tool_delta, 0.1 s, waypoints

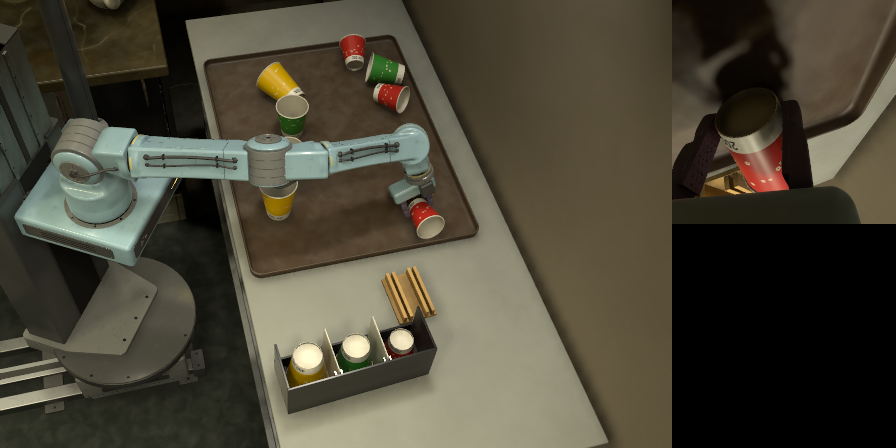R 299 1470 1113, 34 93 -12, 89 -27 37, 51. Base. Camera 2335, 4 82 58, 100 -5 0

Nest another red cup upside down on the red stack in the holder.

R467495453501495488499 B499499500
